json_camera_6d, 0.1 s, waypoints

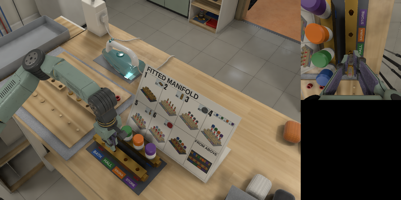R -144 164 1020, 2 65 76, -64 59 -49, 12. Base. Camera 981, -1 -65 -76
{"arm": {"position": [-0.144, 0.164, 1.020], "rotation": [0.764, 0.484, -0.426, -0.645, 0.591, -0.485], "gripper": 0.012}, "base": [0.000, 0.000, 0.000]}

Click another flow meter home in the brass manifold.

{"arm": {"position": [-0.145, 0.170, 1.030], "rotation": [0.764, 0.485, -0.425, -0.645, 0.590, -0.485], "gripper": 0.000}, "base": [0.000, 0.000, 0.000]}
